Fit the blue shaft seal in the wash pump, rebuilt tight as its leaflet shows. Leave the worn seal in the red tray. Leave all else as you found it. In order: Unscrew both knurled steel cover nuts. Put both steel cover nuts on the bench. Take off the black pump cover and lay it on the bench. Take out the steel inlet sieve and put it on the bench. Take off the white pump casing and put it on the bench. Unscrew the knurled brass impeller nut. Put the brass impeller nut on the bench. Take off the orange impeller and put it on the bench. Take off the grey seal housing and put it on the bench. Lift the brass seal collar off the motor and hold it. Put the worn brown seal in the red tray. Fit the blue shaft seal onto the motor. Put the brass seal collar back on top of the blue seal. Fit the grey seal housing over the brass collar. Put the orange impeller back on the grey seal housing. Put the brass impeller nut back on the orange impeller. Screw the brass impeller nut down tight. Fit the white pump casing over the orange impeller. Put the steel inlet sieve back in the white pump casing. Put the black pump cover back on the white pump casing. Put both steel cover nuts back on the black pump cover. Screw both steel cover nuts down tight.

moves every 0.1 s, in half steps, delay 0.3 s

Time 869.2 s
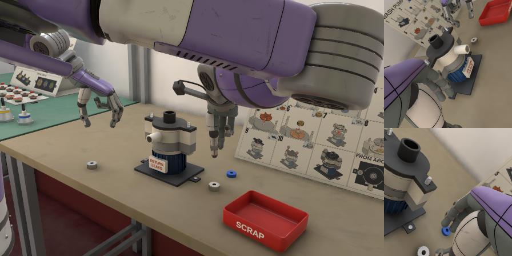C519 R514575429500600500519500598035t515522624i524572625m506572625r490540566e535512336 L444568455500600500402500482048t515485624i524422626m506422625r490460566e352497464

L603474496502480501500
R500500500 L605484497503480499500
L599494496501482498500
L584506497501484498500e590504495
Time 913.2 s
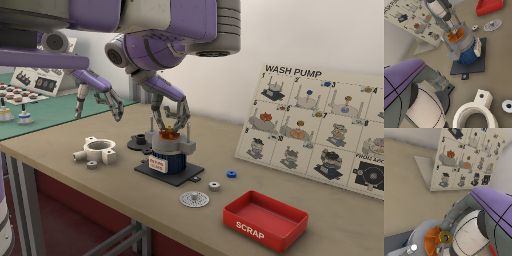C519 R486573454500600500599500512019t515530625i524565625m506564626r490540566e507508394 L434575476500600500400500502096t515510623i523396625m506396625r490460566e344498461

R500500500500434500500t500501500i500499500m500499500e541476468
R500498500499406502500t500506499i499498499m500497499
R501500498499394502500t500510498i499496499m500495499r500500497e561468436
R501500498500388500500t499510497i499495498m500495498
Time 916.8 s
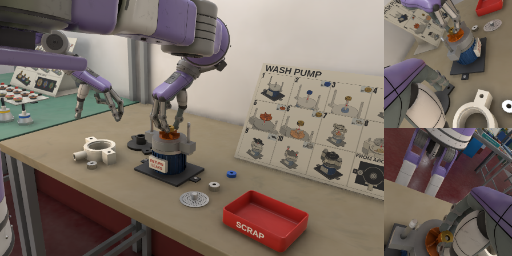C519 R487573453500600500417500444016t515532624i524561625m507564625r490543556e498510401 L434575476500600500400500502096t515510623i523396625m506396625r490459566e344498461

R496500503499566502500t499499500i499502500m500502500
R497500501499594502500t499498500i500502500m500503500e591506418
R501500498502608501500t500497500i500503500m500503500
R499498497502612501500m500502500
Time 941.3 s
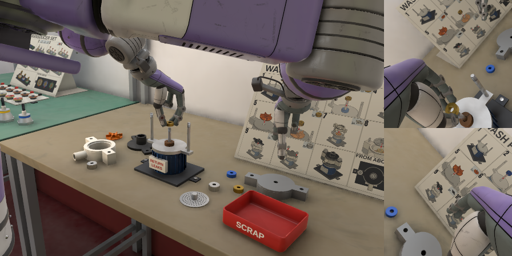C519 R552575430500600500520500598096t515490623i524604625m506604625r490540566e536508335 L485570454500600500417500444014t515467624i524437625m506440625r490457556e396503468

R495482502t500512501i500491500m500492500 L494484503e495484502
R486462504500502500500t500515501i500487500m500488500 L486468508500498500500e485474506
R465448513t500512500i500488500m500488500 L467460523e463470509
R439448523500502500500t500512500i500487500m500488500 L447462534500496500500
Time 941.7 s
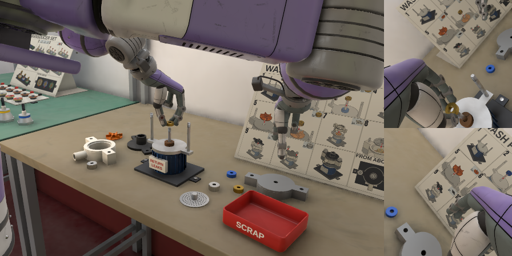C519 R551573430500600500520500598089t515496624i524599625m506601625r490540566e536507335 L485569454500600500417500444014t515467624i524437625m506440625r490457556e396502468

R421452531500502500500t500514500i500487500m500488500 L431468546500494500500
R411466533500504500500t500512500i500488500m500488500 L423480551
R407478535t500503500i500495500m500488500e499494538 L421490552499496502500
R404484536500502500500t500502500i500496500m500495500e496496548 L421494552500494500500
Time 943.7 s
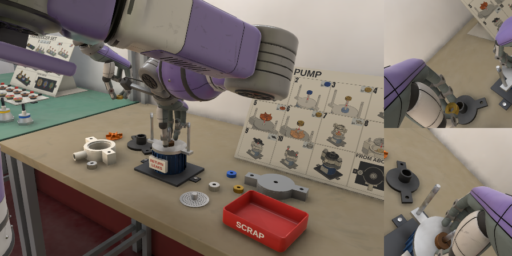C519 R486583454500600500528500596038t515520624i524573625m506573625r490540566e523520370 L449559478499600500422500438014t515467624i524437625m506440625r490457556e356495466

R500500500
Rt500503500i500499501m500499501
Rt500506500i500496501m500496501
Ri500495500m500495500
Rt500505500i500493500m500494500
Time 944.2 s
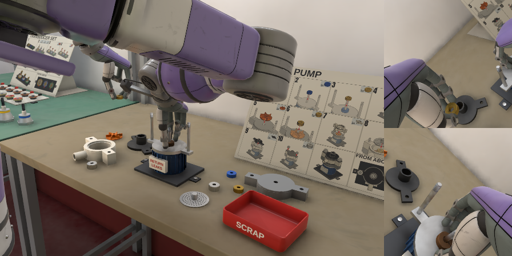C519 R486583454500600500529500596037t515521625i524573625m506573625r490540566e523521370 L449559478499600500422500438014t515467624i524437625m506440625r490457556e356495466

Rt500504500i500493500m500494500
Rt500505500i500494500m500495500
Rt500505500i500493500m500494500
Rt500499500i500493500m500499500
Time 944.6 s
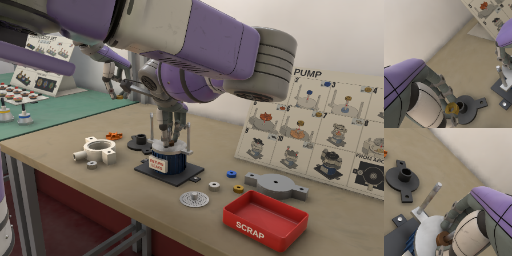C519 R486583454500600500529500596023t515527625i524565626m506566626r490540566e523521370 L449559478499600500422500438014t515467624i524437625m506440625r490457556e356495466

Rt500503499i499498499m500498499
Rt500509497i499498498m500497498r500500498
Rt501514496i499497498m500495498r500500497
Rt501510498m500496499r500500497 Li499508497
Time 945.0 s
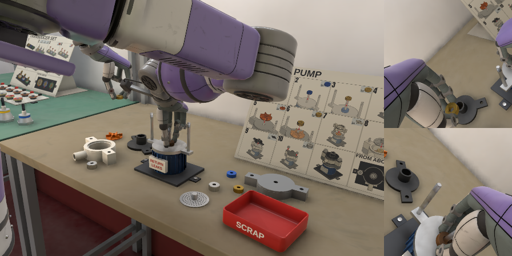C519 R486583454500600500529500596020t515527625i524560626m506563626r490540566e523520370 L449559478499600500422500438014t515467624i524437625m506440625r490457556e356495466

R500498500t501508498m500495498r500500497
R500484500r500500497
R500468500t500509498r500500497
R500456500r500500497
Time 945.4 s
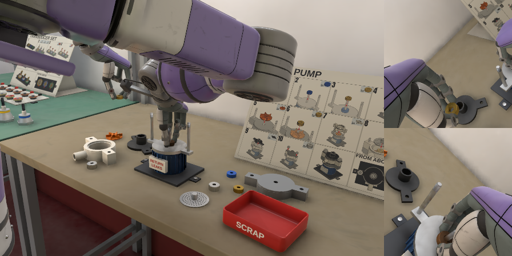C519 R486583454500600500529500596018t515529624i524561625m506564626r490540563e523520370 L449559478499600500422500438013t515467624i524438625m506440625r490457556e356495466

R500450500r500501497
R500454500r500501497
R500462500t501510497e507474504
R500476500r500501499
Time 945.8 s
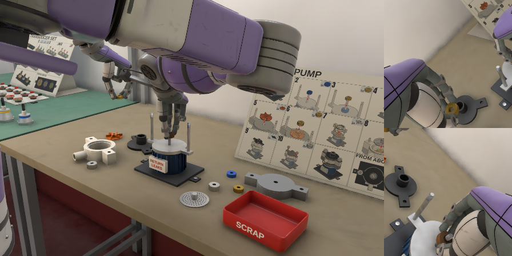C519 R486574454500600500529500596018t515529624i524561625m506563625r490541559e525517370 L449559478499600500422500438013t515467624i524438625m506440625r490457556e356495466

R500492500i499495498r500501499
Rr500501499
Rm500494498
R500498500
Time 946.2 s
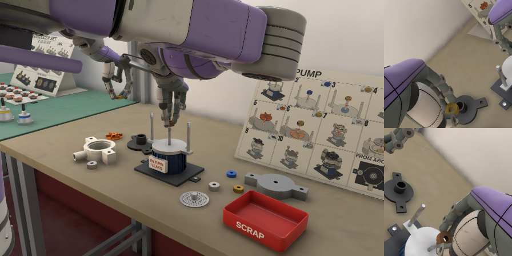C519 R486569454500600500529500596018t516530624i524561625m506564625r490542556e525513371 L449559478499600500422500438013t515467624i524438625m506440625r490457556e356495466

R503482495500506500500
R511464485500516500500
R528458465500528500500t500511497i499495499 Lt503489497i498508498m500502499
R548460442500536500500
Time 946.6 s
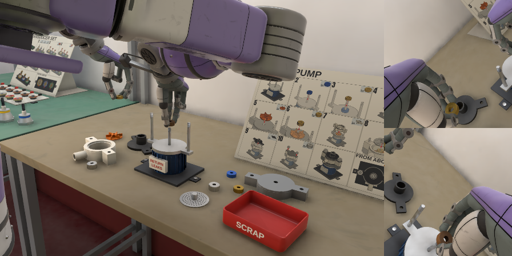C519 R486568453500600500530500595018t516529624i524561625m507563625r490543556e526513370 L449559478499600500422500438013t515467624i524438625m506440625r490457556e356495466

R562472427500538500500t500512497e528482442
R566486422498540499500
R568496419498542499500
R569502417497542501500
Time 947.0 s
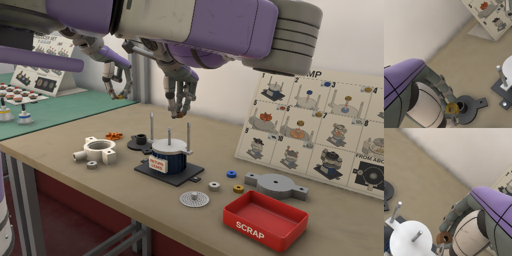C519 R495560443500600501552499586018t515529624i524561625m507563625r490543556e530509362 L449559478500600500422500438014t516467624i524437625m506440625r490457556e356495466

R569506417498542499500
R568512419498542499500e513492427
R567518421500540500500
R567522421500540500500
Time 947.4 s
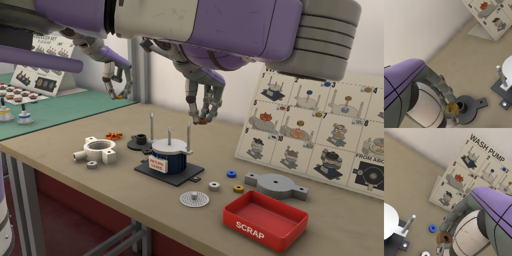C519 R511560424500600500577500563018t515530624i524561625m507564626r490543556e534509347 L449559478500600500422500438014t516467624i524437625m506440625r490457556e356495466

R563530423498540499500
R562538427498540499500
R556552433499540502500
R550564439500540500500e493510467
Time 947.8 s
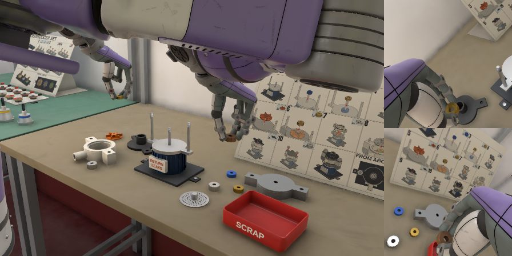C519 R523564409500600500591500541018t515530624i524561625m507564626r490543556e535509331 L449559478500600500422500438014t516467624i524437625m506440625r490457556e356495466

R541578452498540499500e494518490
R527582467498538499500e495530509
R514572483500530500500e495532518
R507552492500522500500 Lt501490497m500501500
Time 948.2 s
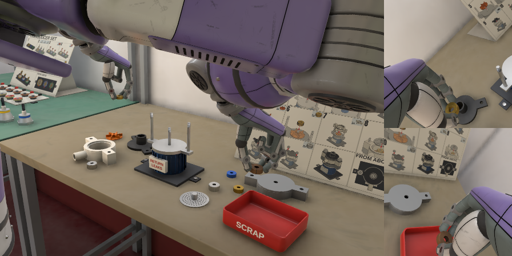C519 R534577396500600500599500513018t515530624i524561625m507564626r490543556e534511324 L449559478499600500422500438014t516467624i524437625m506440625r490457556e356495466

R501526498
hold
hold
hold
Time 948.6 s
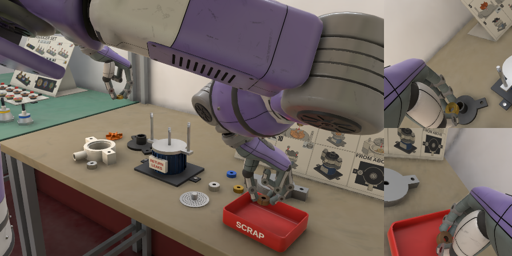C519 R536589394500600500600500496018t515530624i524561625m507564626r490543556e533516327 L449559478499600500422500438014t515467624i524437625m506439625r490457556e356495466

R502516501
R504534500
R503544499
R500542500
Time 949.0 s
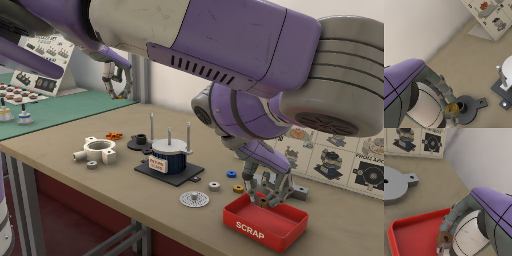C519 R536590394500600500600500496018t515530624i524561625m507564626r490543556e533517327 L449559478499600500422500438014t515467624i524438625m506439625r490457556e356495466

R498534499
R500522500
R500510500
Rt502511497m499493497
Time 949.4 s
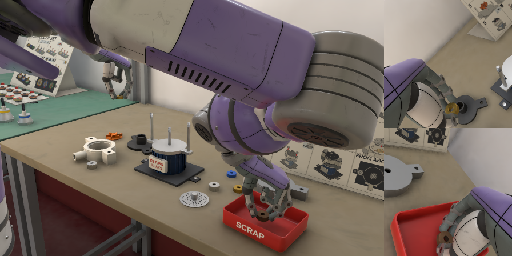C519 R536599394500600500600500496018t515530624i524561625m507564626r490543556e532521329 L449559478499600500422500438014t515467624i524438625m506439625r490457556e356495466

hold
hold
Rt500506499i500497499m500497499
Rt499500500i501500500m501500500
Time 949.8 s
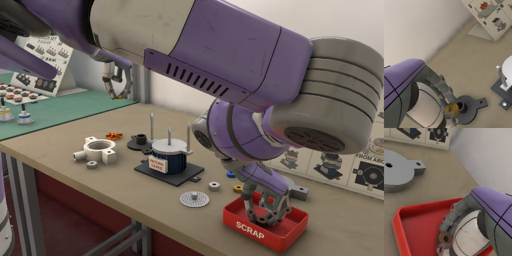C519 R536600394500600500600500496018t516530624i524561625m506563625r490543556e532521329 L449559478499600500422500438014t515467624i524438625m506439625r490457556e356495466

Rt499499500i500501500m501501500
Rt499499500i499502500m500502500
Rt500499500i499503500m500503500
Rt500498500i500503500m500503500
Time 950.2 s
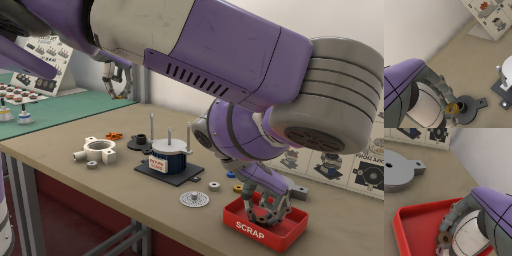C519 R536600394500600500600500496020t516528625i525562626m507564625r490543556e532521329 L449559478499600500422500438014t515467624i524438625m506439625r490457556e356495466

Rt500493500i500509500m500507500r500499504
Rt500495500m500505500r500499505
Ri500505500r500499505
Rr500499505
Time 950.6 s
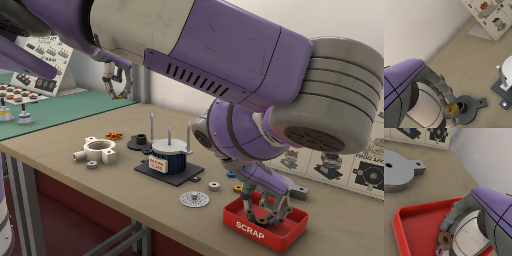C519 R536600394500600500600500496028t515525625i524567626m507569625r490542557e532521329 L449559478499600500422500438014t515467624i524438625m506439625r490457556e356495466

R500490500500498500500r500499505
R500472500500496500500
R499458513500482500500
R493452537500462500500r500500501e508470498
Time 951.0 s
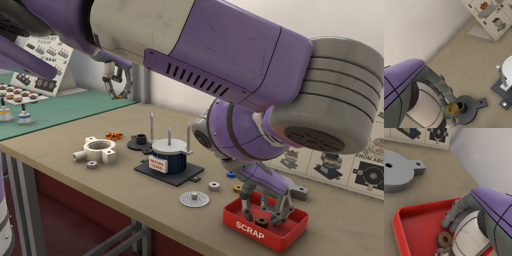C519 R536600394500600500600500497035t515522624i524572626m507572625r490541564e532521328 L449559478499600500422500438014t515467624i524438625m506439625r490457556e356495466

R488462562500446500500e508476511
R483476587500434500500e506486526
R480490601500426500500e505494537
R483496605500426500500e503496543
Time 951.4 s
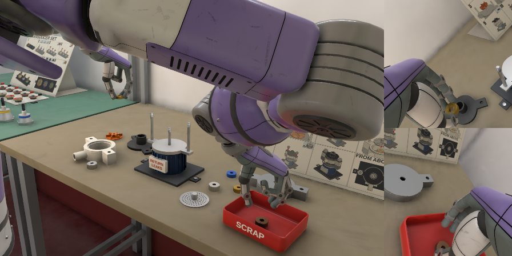C519 R535591401500600500598500520035t515522624i524572626m507572625r490540566e533516328 L449559478500600500422500438014t515467624i524438625m506439625r490457556e356495466

R482500607502426501500e500496548
R481502604502428501500e500494553
R481502604502426501500e497492563
R482508598502430501500e492492567 Lt503490497m500503499
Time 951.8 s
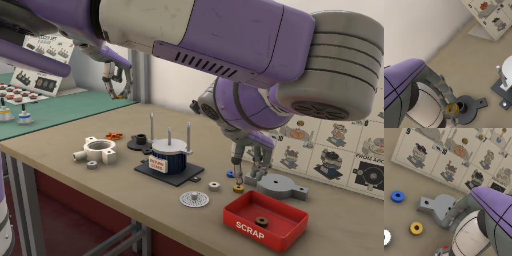C519 R531590422500600499574501567035t515522624i524572626m507572625r490540566e534515337 L449559478499600500422500438014t515467624i524438625m506439625r490457556e356495466

R484508585503440499500e491490566
R489512560503456499500
R494512536502472501500
R498504515
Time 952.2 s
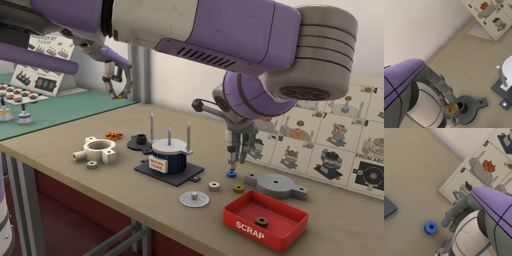C519 R527591443500600499532501595035t515522624i524572626m507572625r490540566e533513351 L449559478500600500422500438014t516467624i524437625m506440625r490457556e356495466

R501502503
hold
hold
R501520503t500498500i500502500m500502500
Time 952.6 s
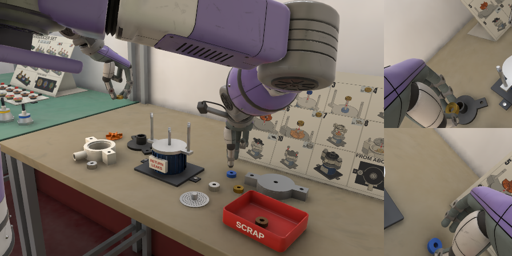C519 R527592447500600500520500598035t515522624i524572626m507572625r490540566e532513356 L449559478499600500422500438014t516467624i524437625m506440625r490457556e356495466

R503540504
R502544501
R503534499
R500518500
hold
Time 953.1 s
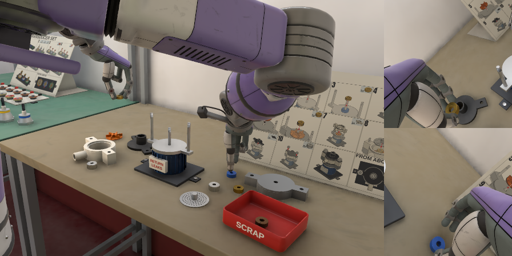C519 R527598448500600500520500598038t515520624i524574626m507574625r490540566e530516357 L449559478499600500422500438014t516467624i524437625m506440625r490457556e356495466

hold
hold
hold
R501504498 Lt501490497m500502499
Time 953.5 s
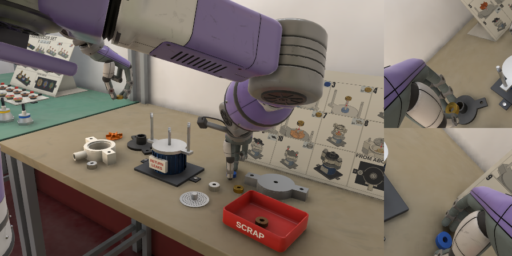C519 R527601448500600500521500598039t515520624i524574626m507574625r490540566e530518358 L449559478499600500422500438014t516467624i524437625m506440625r490457556e356495466

R501508498
R500510500
R502510501
R500500500
Rt500501500m500501500
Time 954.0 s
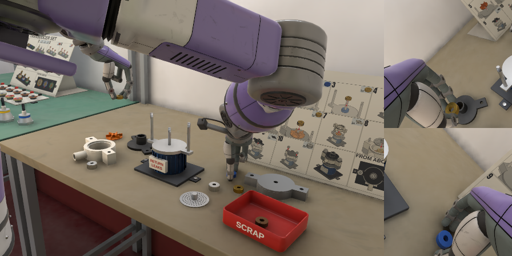C519 R527602448500600500521500598039t515519624i524574626m507574625r490540566e529518358 L449559478499600500422500438014t515467624i524438625m506440625r490457556e356495466

hold
hold
hold
hold
